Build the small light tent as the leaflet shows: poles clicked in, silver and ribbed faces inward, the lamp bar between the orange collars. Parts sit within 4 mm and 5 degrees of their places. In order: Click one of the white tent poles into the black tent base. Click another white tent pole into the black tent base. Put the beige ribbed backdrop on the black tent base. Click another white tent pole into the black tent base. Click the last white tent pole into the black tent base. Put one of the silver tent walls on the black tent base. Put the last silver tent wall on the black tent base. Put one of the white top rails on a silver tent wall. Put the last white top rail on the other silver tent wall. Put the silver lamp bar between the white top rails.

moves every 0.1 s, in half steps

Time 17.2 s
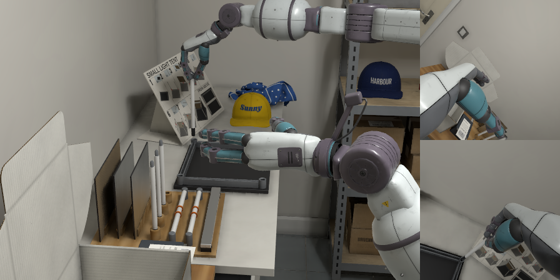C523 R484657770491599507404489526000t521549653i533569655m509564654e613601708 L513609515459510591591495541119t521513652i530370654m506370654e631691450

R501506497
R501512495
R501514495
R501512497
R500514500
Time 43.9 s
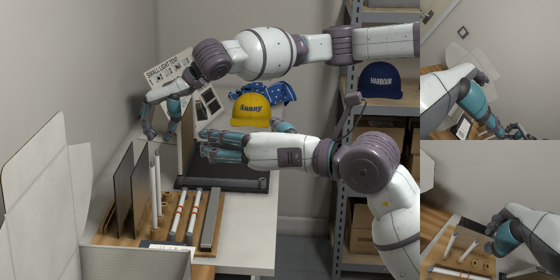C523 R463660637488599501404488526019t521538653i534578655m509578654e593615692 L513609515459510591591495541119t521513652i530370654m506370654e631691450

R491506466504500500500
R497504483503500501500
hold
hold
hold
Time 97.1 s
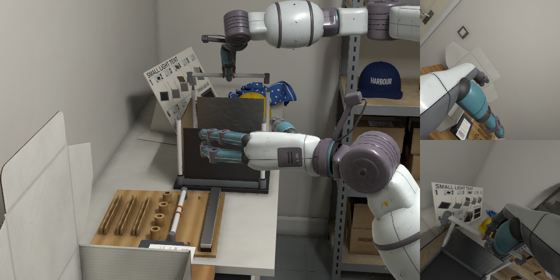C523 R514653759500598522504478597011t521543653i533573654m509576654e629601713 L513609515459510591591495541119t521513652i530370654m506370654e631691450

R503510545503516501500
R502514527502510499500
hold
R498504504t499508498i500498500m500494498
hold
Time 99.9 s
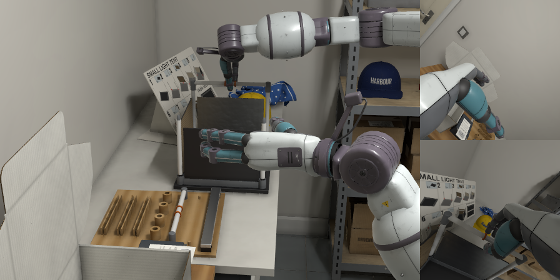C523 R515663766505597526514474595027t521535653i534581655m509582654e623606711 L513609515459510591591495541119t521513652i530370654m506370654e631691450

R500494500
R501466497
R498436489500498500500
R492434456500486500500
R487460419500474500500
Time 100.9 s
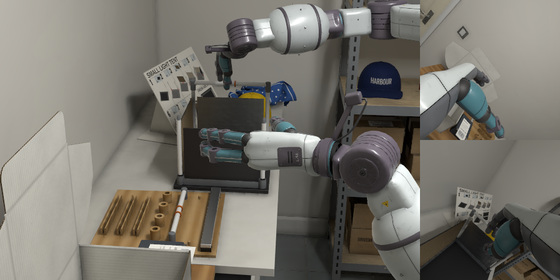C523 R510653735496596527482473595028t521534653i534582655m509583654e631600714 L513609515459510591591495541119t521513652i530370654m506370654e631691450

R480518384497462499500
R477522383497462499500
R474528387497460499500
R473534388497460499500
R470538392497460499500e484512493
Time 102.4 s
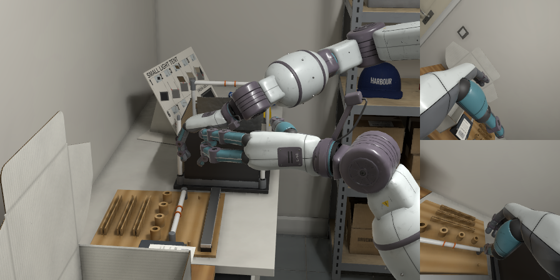C523 R484689658478597511410475536028t521534653i534582655m509583654e616619705 L513609515459510591591495541119t521514652i530370654m506370654e631691450

R458574425498464501500
R462572429498466501500
R468564442498472501500
R477556458498480501500
R488544477498488501500
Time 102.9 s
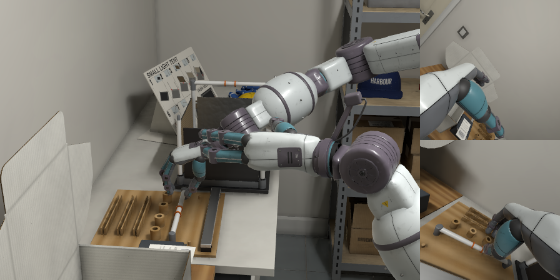C523 R475705642476597504404476512028t521534653i534582655m509583654e608628697 L513609515459510591591495541119t521513652i530370654m506370654e631691450

R497534490
R499518498
hold
R498500501
hold
hold
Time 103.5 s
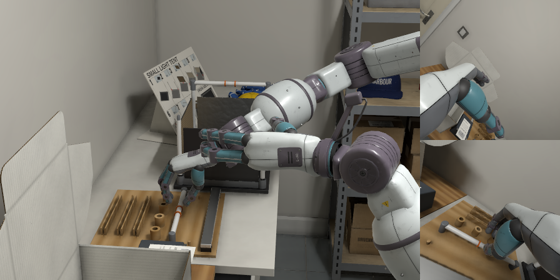C523 R474709641475597503404475510028t521534653i534582655m509583654e607630696 L513609515459510591591495541119t521513652i530370654m506370654e631691450

hold
hold
hold
R499500503
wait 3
R499518498t500504500i500497500m500496500e493502497
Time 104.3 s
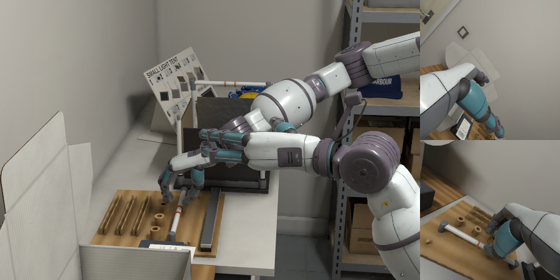C523 R474709641475597503404475510028t521534653i534582655m509582654e607630696 L513609515459510591591495541119t521513652i530370654m506370654e631691450

R499534498500498500500t500505500i500495500m500495500
R499546498i500495500m500495500
R499538498t500504500i500495500m500495500
R499526498t500504500i500495500m500495500
R502512499t500499500i500495500m500495500
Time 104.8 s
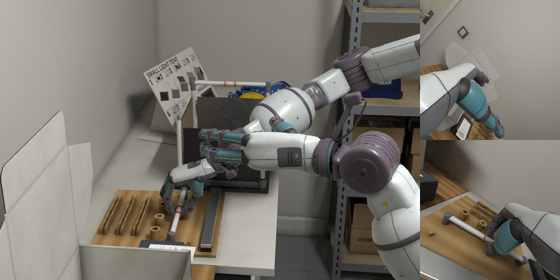C523 R474718641475597503403475509015t521540653i534575655m509575655e606634694 L513609515459510591591495541119t521513652i530370654m506370654e631691450

Ri500497500m500499500
Rt501506499i500498499m500498499
Rt502513497i499497499m499497498
Rt502516495i499495498m499495497
Rt501514496m499494497
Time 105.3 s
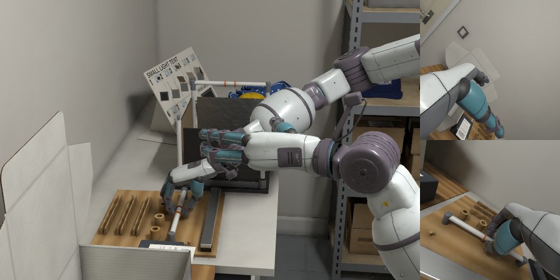C523 R474718641475597503404475509012t521542653i533574655m509574654e606634694 L513609515459510591591495541119t521513652i530370654m506370654e631691450

Ri499493497m500492497
Ri499493498
hold
hold
R500464500
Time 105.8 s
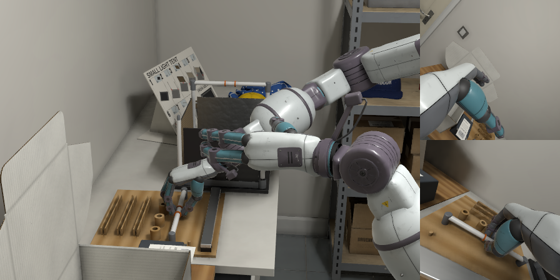C523 R474718641475597503403475509012t521541653i533573655m510573654e606634694 L513609515459510591591495541119t521514652i530370654m506370654e631691450

R501428502500496500500
R507406512500484500500
R516416523500470500500e524422544
R520422533499462498500
R521424534499458498500
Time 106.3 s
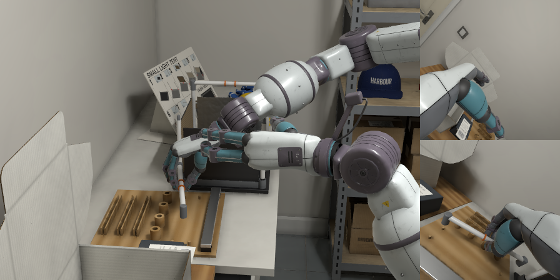C523 R477697645475597499404475489012t521541653i533573655m510573654e611619702 L514609515459510591591495541119t521514652i530370654m506370654e631691450

R520434533499460498500
R517438529497464499500
R515440526497466499500
R514442524499468498500
R513446525499470498500
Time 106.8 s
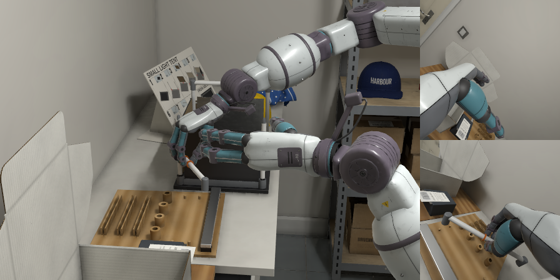C523 R482682651477597492411476460012t521541653i533573655m510573654e616603709 L513609515459510591591495541119t521513652i530370654m506370654e631691450

R514444527499468498500
R515438528499464498500e520498509
R516432530499462498500
R521432534496460498500
R521432539497458499500
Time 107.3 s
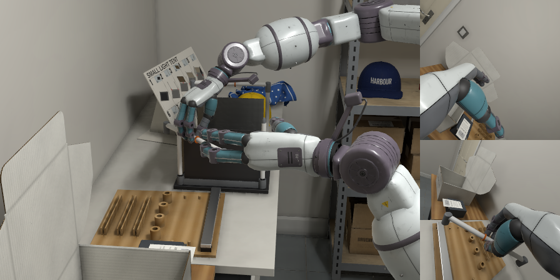C523 R486666658481597485428476435012t521541653i533573655m510573654e621601711 L513609515459510591591495541119t521513652i530370654m506370654e631691450

R526438543499456498500
R529448548499456498500
R531454556498456497500
R535462566498458497500
R538468571499458498500
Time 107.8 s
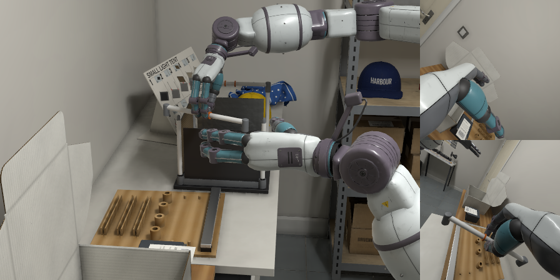C523 R495655672488597479456476414012t521541653i533573655m510573654e620600711 L513609515459510591591495541119t521513652i530370654m506370654e631691450

R541476576501458497500
R543484579501458497500e475494489
R541492576501464497500
R537500566501470497500
R528512546500478496500
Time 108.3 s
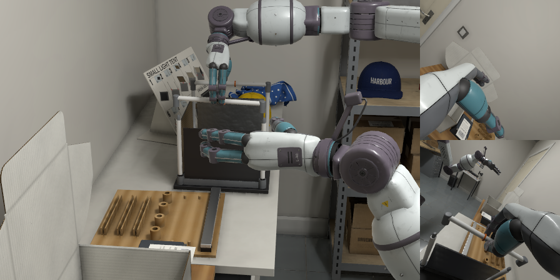C523 R505652689495597476484475404012t521541653i533573655m510573654e616600709 L513609515459510591591495541119t521513652i530370654m506370654e631691450

R515522526501488497500
R504522511501494497500
hold
hold
R500500500502500499500
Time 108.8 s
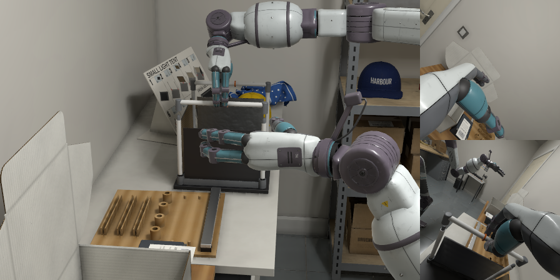C523 R506655692497597476488475404012t521541653i533573655m510573654e613601708 L513609515459510591591495541119t521513652i530370654m506370654e631691450

hold
R500502500
R499508498502500499500
R498516497
R498520497
R499518498
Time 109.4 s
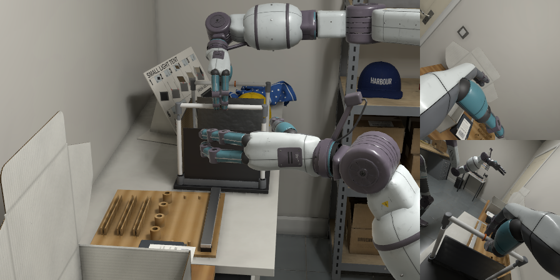C523 R506658691498597477488477404012t521541653i533573655m510573654e613602707 L513609515459510591591495541119t521513652i530370654m506370654e631691450

R500516500
R501518502
R501522502
R500522500
R500514500
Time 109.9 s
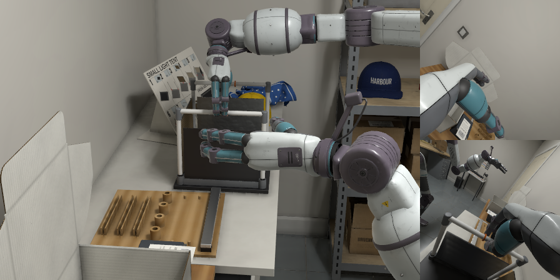C523 R506663691498597477488477404012t521541653i533573654m510573654e612604707 L513609515459510591591495541119t521513652i530370654m506370654e631691450

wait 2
R500504500
hold
Rt500507498i500497499m499497499
R500502500t500499500i500499500m500499500
Ri500501500m500501500
hold
Rt500499500i500501500m500501500
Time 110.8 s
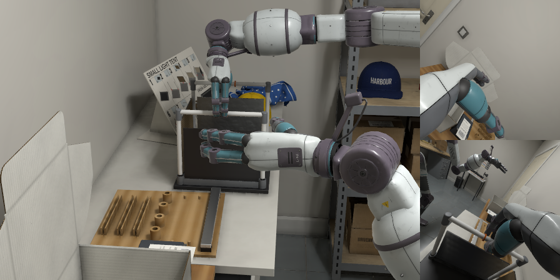C523 R506663691497597477488477404015t521539653i533574655m510575655e612604707 L513609515459510591591495541119t521513652i530370654m506370654e631691450

R500500500i500501500m500501500
Rt500495500i500506500m500505500
Rt500494500i500509500m500508500
Ri500507500m500506500
Rt501498500i500503500
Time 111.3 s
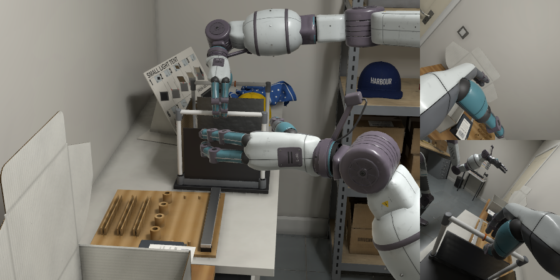C523 R506663691497597477488477404029t521533653i534583655m510582655e612604707 L513609515459510591591495541119t521513652i530370654m506370654e631691450

R500484500t501499500i500501500m499501500
R500452500t500496500i500504500m499504500
R500424493502504499500t500493500i500507500m500507500e513468511
R500416481501516497500e526464517
R500438465500526496500m500504500
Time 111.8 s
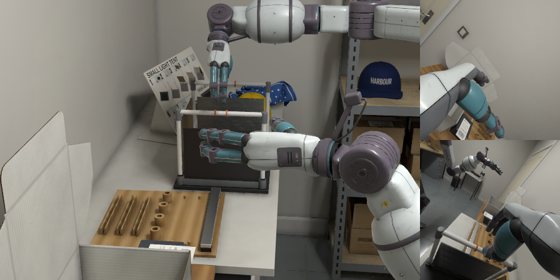C523 R506649689497597478481478404042t521527653i534589655m509589655e615599709 L513609515459510591591495541119t521513652i530370654m506370654e631691450

R499476456500534493500
R499512452500538493500
R498526450499540494500
R498528450499540494500
R499528447499540494500
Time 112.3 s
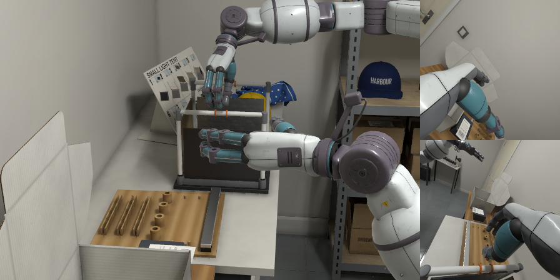C523 R505651677497598480450481416043t521527653i534590655m509590655e626596713 L513609515459510591591495541119t521513652i530370654m506370654e631691450

R499530447499540494500
R498536450499540494500
R496540451499540494500
R495546449500540493500
R495552449500540493500
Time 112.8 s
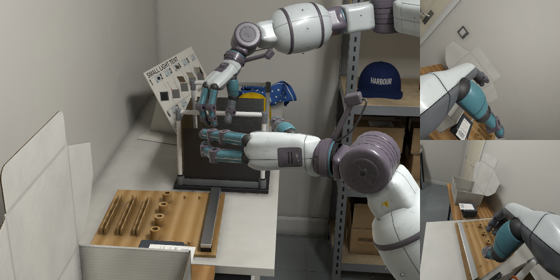C523 R504661664497598481423486438043t521527653i534590655m509590655e633595715 L513609515459510591591495541119t521513652i530370654m506370654e631691450

R494558450500540493500
R493564453500538493500
R490568452501538495500e485508495
R490574452501540495500e480510493
R490578452501540495500e473516490
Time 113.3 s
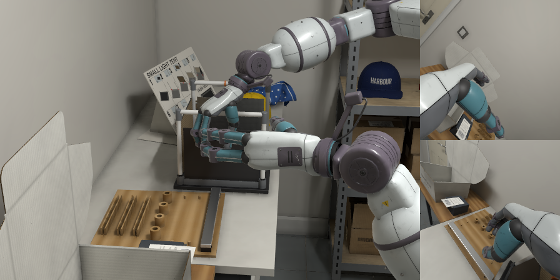C523 R502677653497598482406492467043t521527653i534590655m509590655e630597714 L513609515459510591591495541119t521514652i530370654m506370654e631691450

R490588452500540493500
R486590453501540495500
R485596455501538495500
R484596458501536495500
R486590464501532495500
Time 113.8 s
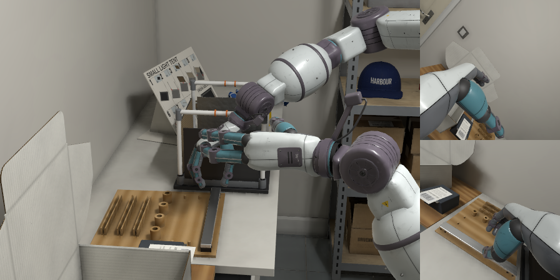C523 R498699642498598483400498499043t521527653i534590655m509590655e620607709 L513609515459510591591495541119t521513652i530370654m506370654e631691450

R490578471502526496500
R494564483502518496500e474534480
R498546492
R500528496
hold
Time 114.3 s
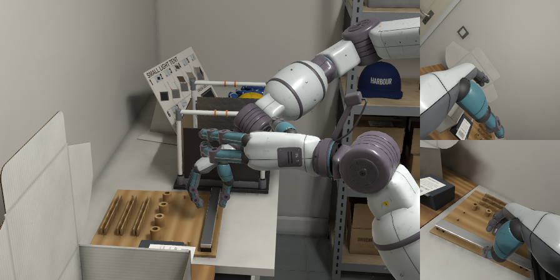C523 R497711639499599484400500509043t521527653i534590655m509590655e614615705 L513609515459510591591495541119t521513652i530370654m506370654e631691450

hold
hold
R500520500501502502500t500504500i500496500m500497500
R499536498t500506500i500495500m500495500
R501548497503502501500i500495500m500495500
R498540497t500504500i500494500m500495500
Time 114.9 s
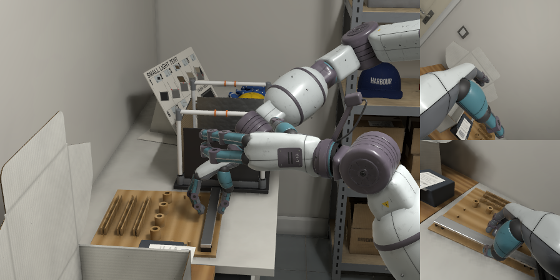C523 R497717639498599485401499510034t521531653i534585655m509586655e613618704 L513609515459510591591495541119t521513652i530370654m506370654e631691450

R502528499t500503500i500495500m500495500
Rt500503500i500494500m500495500
Rt500504500i500494500m500495500
Rt500499500i500497500m500495500
Rt500502499m500498499
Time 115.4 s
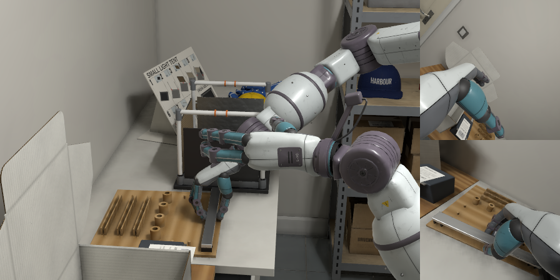C523 R497720639497599485401499511026t521533653i534579655m509579655e613620703 L513609515459510591591495541119t521513652i530370654m506370654e631691450

Rt501510498i499495498m500497498
Rt501518496i499493497m500495497
Rt502519495i499492497m500493497
Ri499491497m499492497
hold
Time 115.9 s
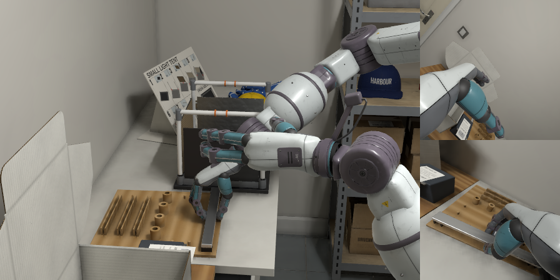C523 R497720639497599485401499510023t522535653i534578654m509579654e613620703 L513609515459510591591495541119t521513652i530370654m506370654e631691450

hold
R500464500
R500426500
R498392501e512448521
R500384500e512446521
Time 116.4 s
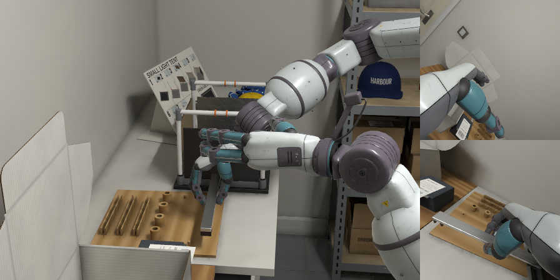C523 R497706639497599485401498511023t522535653i534578654m509579654e615615705 L513609515459510591591495541119t521513652i530370654m506370654e631691450

R497378499e514448520
R497378499e515454517
R498378501e514456515
R498378501e513460513
R500380500e512462512
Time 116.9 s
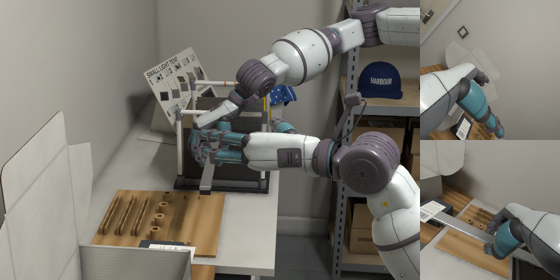C523 R497676639497599485401499511023t522535653i534578654m509579654e618603709 L513609515459510591591495541119t521513652i530370654m506370654e631691450

R498376501
R500378512498500501500
R504386526499500503500
R511402554500500507500
R518420580502500511500
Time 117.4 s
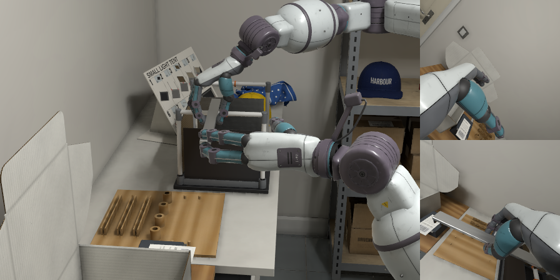C523 R499648646493599485401495511023t522535653i534578654m509579654e624595713 L513609515459510591591495541119t521513652i530370654m506370654e631691450

R524450602501500513500
R526470613499500514500
R527488619499502514500
R524494618500502516500
R523500617501502513500
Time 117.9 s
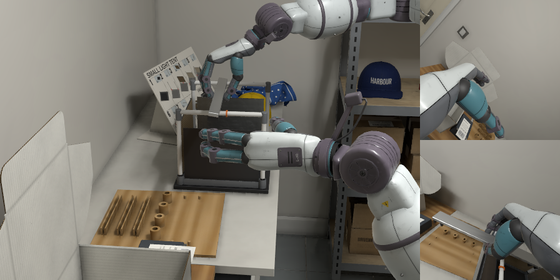C523 R504642674481597486402482511023t522535653i534578654m509579654e646587718 L513609515459510591591495541119t521513652i530370654m506370654e631691450

R523504619501500513500
R520508619500500512500
R521512620502502511500
R518516620501502509500e539492502
R517520618501502509500
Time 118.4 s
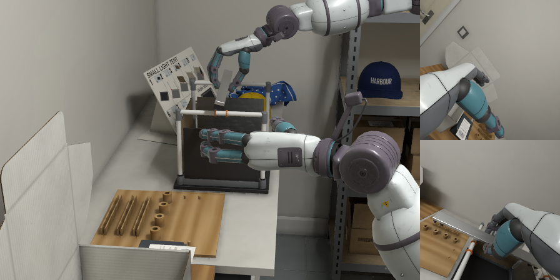C523 R509645704472595487404474511023t522535653i534578654m509579654e660582720 L513609515459510591591495541119t521513652i530370654m506370654e631691450

R514520613500502507500
R516524605501500506500
R512520591
R509518574502502503500
R504516546
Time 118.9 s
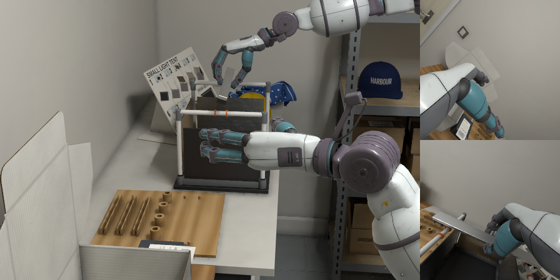C523 R511650727468594487406469512023t522535653i534578654m509579654e663582720 L513609515459510591591495541119t521513652i530370654m506370654e631691450

R504516526501502502500
R502510511
hold
hold
hold
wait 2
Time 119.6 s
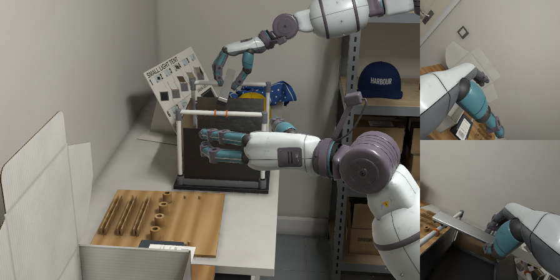C523 R512652729467594487406469512023t522535653i534578654m509579654e663582720 L513609515459510591591495541119t521513652i530370654m506370654e631691450

R501500497
R501500497500498500500
hold
hold
hold
R500510500502502499500
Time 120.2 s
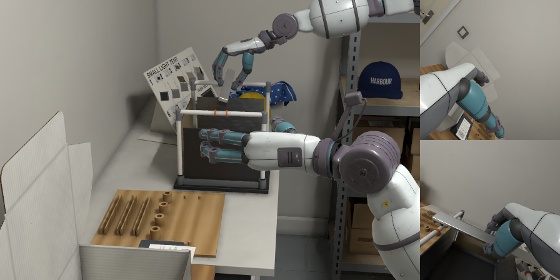C523 R512652728467594487406469511023t522535653i534578654m509579654e663582720 L513609515459510591591495541119t521513652i530370654m506370654e631691450

R497520499503504501500
R497526499503504501500
R499520498
R502514499
R502508499
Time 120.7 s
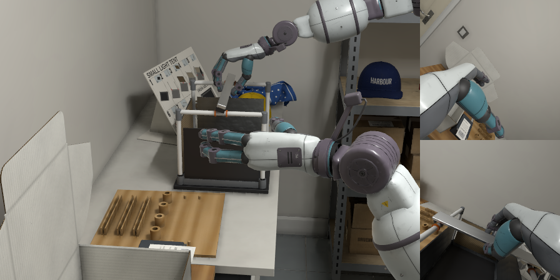C523 R511657728467594489406469513023t522535653i534578654m509579654e662582720 L513609515459510591591495541119t521513652i530370654m506370654e631691450

R504504500501500497500
R504502500500500496500
R500500500499500487500
R496502500498500480500
R493502500496500474500
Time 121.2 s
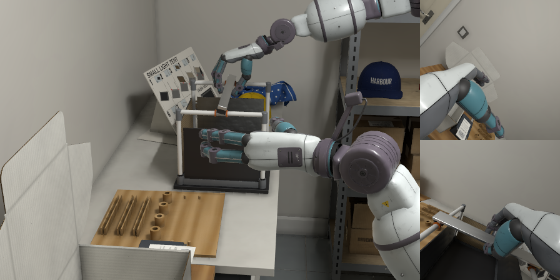C523 R512658728474596489404476513023t522536653i534578654m509579654e660583720 L513609515459510591591495541119t521514652i530370654m506370654e631691450

R491504501497500472500
R491504501497500472500
R491506501498500473500
R494508501499500482500
R496510500498500489500
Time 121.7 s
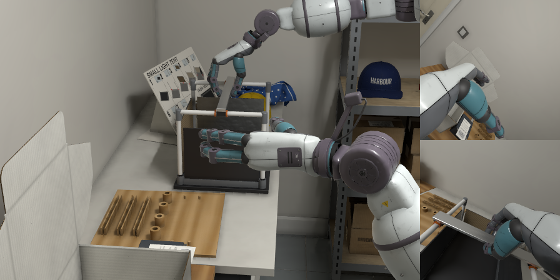C523 R511659728496599486401498514023t522536653i534578654m509579654e650587719 L513609515459510591591495541119t521513652i530370654m506370654e631691450

hold
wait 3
Rt501513497i499492498m500494498
R498500501t500504499i500497499m500498499
Rt500499500i500501500m500501500
hold
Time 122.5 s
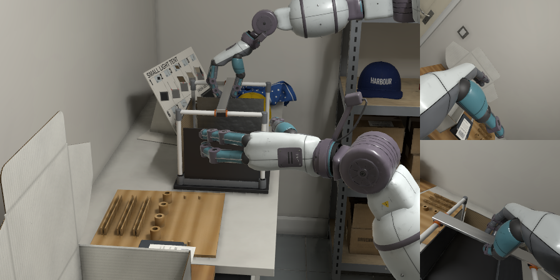C523 R510660729497599485401499514026t521533653i534579654m509580654e648587719 L513609515459510591591495541119t521513652i530370654m506370654e631691450

Ri500501500m500501500
Rt500499500i500501500m500501500
Rt500498500i500503500m500503500
R500500500t500493500i500508500m500508500
Rt500492500i500509500m500508500
Rt500495500m500506500
R500488500t500500501i500501500m500501500
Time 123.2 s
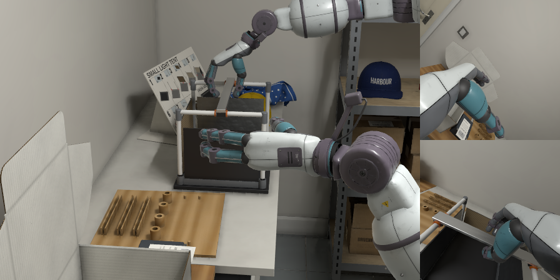C523 R510660728497599485401499514043t521526653i534589654m509589654e648587719 L513609515459510591591495541119t521513652i530370654m506370654e631691450

R500462500t500498500i500503500m500503500
R504434495t500495500i500506500m500506500
R514414485t500491500i500509500m500509500
R529410466t500493500
R544418448
